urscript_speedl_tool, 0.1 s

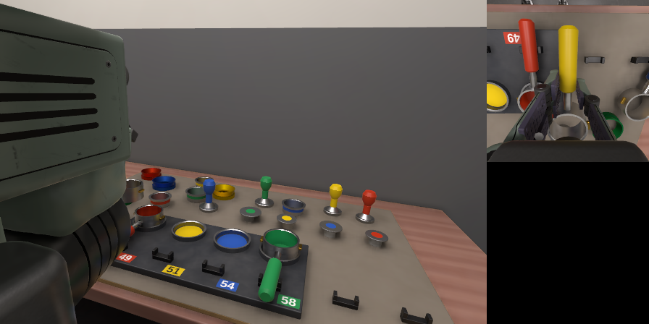R -276 234 510, -4 100 -9, -96 -1 29, 23. Base. Camera 336, 2 27 96, 100 -6 0

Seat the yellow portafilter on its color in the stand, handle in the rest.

speedl(in_tool([0.026, -0.232, -0.010, 0.00, 0.00, 0.00]), a=5)
rq_move(227)
set_base([0.000, 0.000, 0.00])
